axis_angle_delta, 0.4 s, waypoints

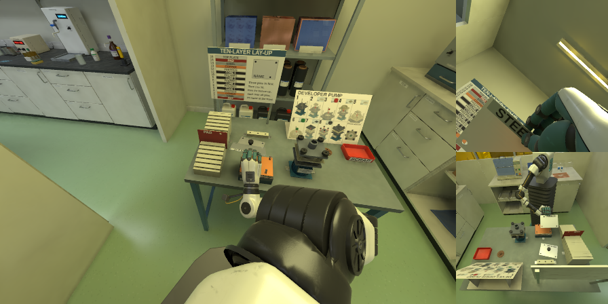R 271 -498 203, 51 -86 -8, 17 1 99, 0, tips 16 43 124, 21 54 126, 3 52 124, -12 50 121, -28 51 109. Base. Head -52 46. Camera 39 -69 706, 43 -54 -72, -78 -62 0

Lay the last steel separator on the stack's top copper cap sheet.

position: -4.5 -2.6 -4.9; rotation: -0.87 -0.46 0.17 9.5; gripper: 0.0; thumb: 0.2 3.5 -2.0; index: -0.2 -2.3 -1.2; middle: 0.1 -0.8 -0.4; ring: 0.1 -0.3 -0.2
base: 0.0 0.0 0.0
